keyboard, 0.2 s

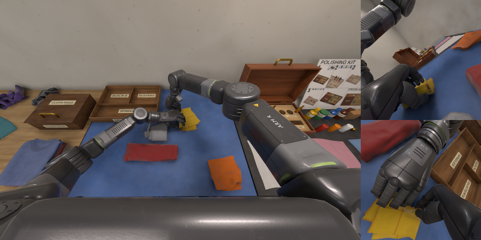R -15 570 467, 45 89 5, -89 45 -10, 0, tips 14 35 124, 24 47 125, 5 49 126, -13 47 122, -28 49 109. L -3 576 370, 54 84 10, -83 54 -11, 29, tips 15 -25 124, 21 -69 125, 4 -69 125, -13 -69 121, -27 -71 109. Base. Head 0 54. Camera 624, 0 82 58, 100 0 0

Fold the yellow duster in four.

R> a4 f6 s1 L> a3 r3 s11 x1
